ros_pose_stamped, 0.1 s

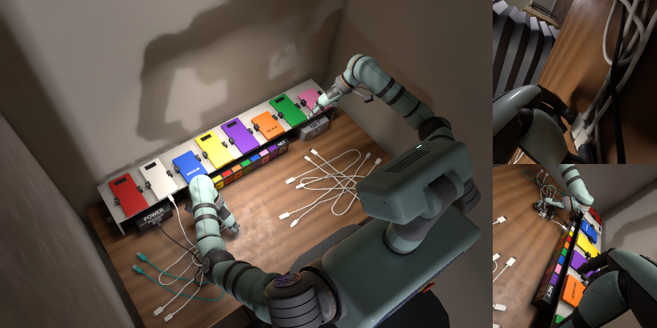R 497 -268 1046, 8 -2 -100, 25 97 0, 61, tips 13 -11 103, 13 89 104, 5 37 62. L 425 138 799, 4 -31 -95, 99 13 0, 18, tips 13 -14 90, 15 -53 91, 6 -36 62. Base. Camera -61 446 2074, 44 -32 -84, -56 -83 2
right_pose: {position: {x: 0.4970, y: -0.2678, z: 1.0464}, orientation: {x: 0.126, y: 0.991, z: -0.004, w: 0.042}}
right_gripper: {position: 0.0608}
right_thumb: {thumb_x: 0.0127, thumb_y: -0.0106, thumb_z: 0.1032}
right_index: {index_x: 0.0132, index_y: 0.0888, index_z: 0.1039}
right_middle: {middle_x: 0.0054, middle_y: 0.0367, middle_z: 0.0624}
left_pose: {position: {x: 0.4252, y: 0.1381, z: 0.7986}, orientation: {x: 0.650, y: 0.744, z: -0.102, w: 0.118}}
left_gripper: {position: 0.0179}
left_thumb: {thumb_x: 0.0134, thumb_y: -0.0138, thumb_z: 0.0903}
left_index: {index_x: 0.0151, index_y: -0.0525, index_z: 0.0908}
left_middle: {middle_x: 0.0056, middle_y: -0.0361, middle_z: 0.0622}
base: {forward: 0.0000, left: 0.0000, turn_left: 0.000}

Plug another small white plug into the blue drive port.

right_pose: {position: {x: 0.4974, y: -0.2674, z: 1.0462}, orientation: {x: 0.126, y: 0.991, z: -0.005, w: 0.042}}
right_gripper: {position: 0.0605}
right_thumb: {thumb_x: 0.0126, thumb_y: -0.0103, thumb_z: 0.1033}
right_index: {index_x: 0.0138, index_y: 0.0890, index_z: 0.1043}
right_middle: {middle_x: 0.0054, middle_y: 0.0367, middle_z: 0.0625}
left_pose: {position: {x: 0.4255, y: 0.1374, z: 0.7976}, orientation: {x: 0.648, y: 0.745, z: -0.102, w: 0.117}}
left_gripper: {position: 0.0009}
left_thumb: {thumb_x: 0.0135, thumb_y: -0.0196, thumb_z: 0.0894}
left_index: {index_x: 0.0152, index_y: -0.0484, index_z: 0.0888}
left_middle: {middle_x: 0.0056, middle_y: -0.0362, middle_z: 0.0593}
base: {forward: 0.0001, left: 0.0000, turn_left: 0.000}
